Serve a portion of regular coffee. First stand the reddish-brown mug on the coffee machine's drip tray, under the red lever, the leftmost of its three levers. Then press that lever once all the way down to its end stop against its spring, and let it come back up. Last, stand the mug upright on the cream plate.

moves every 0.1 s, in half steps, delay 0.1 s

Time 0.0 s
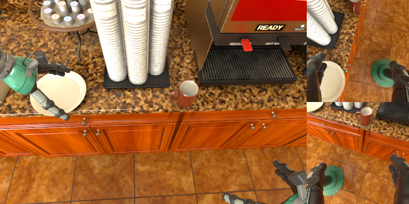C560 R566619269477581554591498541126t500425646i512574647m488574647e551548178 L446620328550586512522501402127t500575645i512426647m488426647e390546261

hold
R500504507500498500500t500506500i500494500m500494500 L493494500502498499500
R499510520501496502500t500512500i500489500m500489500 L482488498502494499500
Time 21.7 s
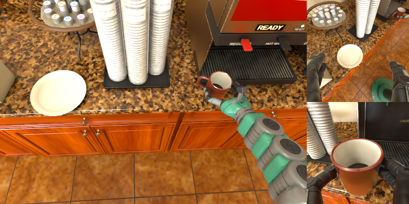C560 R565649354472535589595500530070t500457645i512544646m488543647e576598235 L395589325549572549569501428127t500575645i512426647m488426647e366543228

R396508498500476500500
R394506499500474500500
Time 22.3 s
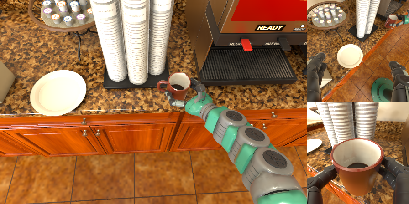C560 R530651354449536578583500555070t500457645i512544646m488543647e567597242 L395589325549572549569501428127t500575645i512426647m488426647e366543228

R394506502498478501500
R394506502500480500500
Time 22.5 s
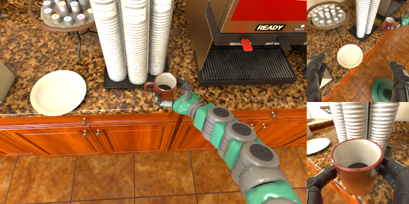C560 R518652354442536573579500562070t500457645i512544646m488543647e563597246 L395589325549572549569501428127t500575645i512426647m488426647e366543228

R392506503501484502500
R393506505501486502500
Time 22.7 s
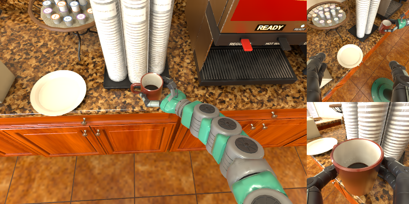C560 R506653354437536569574500567070t500457645i512544646m488543647e558597250 L395589325549572549569501428127t500575645i512426647m488426647e366543228

R393506505500488500500
R394506506500490500500
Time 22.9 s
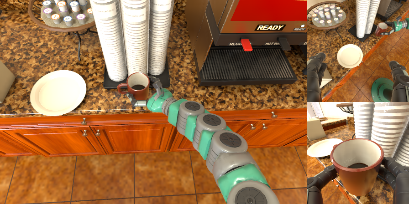C560 R494654355434536566571500571070t500457645i512544646m488543647e553598253 L395589325549572549569501428127t500575645i512426647m488426647e366543228

R393506507
R394506509500496500500
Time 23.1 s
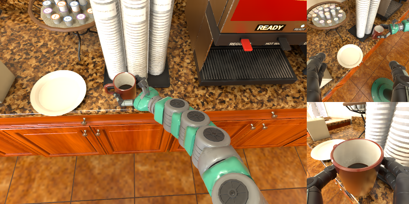C560 R482655356432536564568500573070t500457645i512544646m488543647e547599257 L395589325549572549569501428127t500575645i512426647m488426647e366543228

R394506509
R395506511501498502500
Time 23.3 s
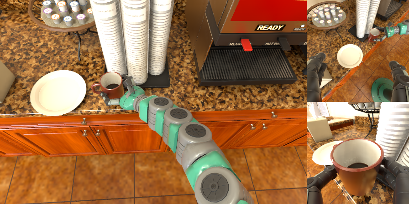C560 R470655357431536562567500574070t500457645i512544646m488543647e540599260 L395589325549572549569501428127t500575645i512426647m488426647e366543228

R393508512e423504530
R394508513500500500500
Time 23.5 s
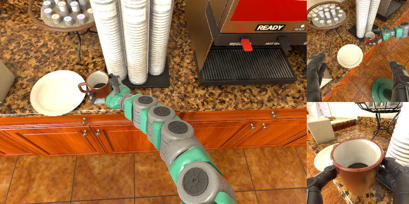C560 R458656358430536562566500575070t500457645i512544646m488543647e532601263 L395589325549572549569501428127t500575645i512426647m488426647e366543228

R394506513500498500500
R396504515
